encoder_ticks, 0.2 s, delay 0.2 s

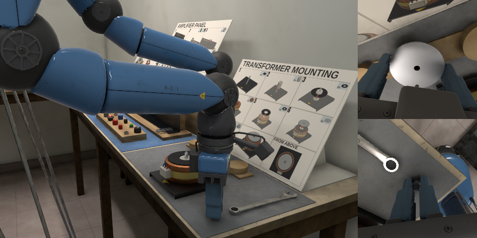R joints -4 -9 90 0 -81 -134, 368 -197 22, 0 0 -100, -68 -74 0, 12. L joints -19 29 43 0 -72 -15, 552 51 42, 0 0 -100, -56 -83 0, 81. Torso joints 815. Base. Camera 37 -652 350, 47 84 -26, 87 -49 -1
2005,1946,3070,2047,1129,528,12,1829,2377,2542,2049,1225,1878,81,815,0,0,2048

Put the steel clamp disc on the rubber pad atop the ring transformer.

2004,1924,3236,2047,985,523,10,1791,2278,2799,2049,1067,1916,77,815,0,0,2048
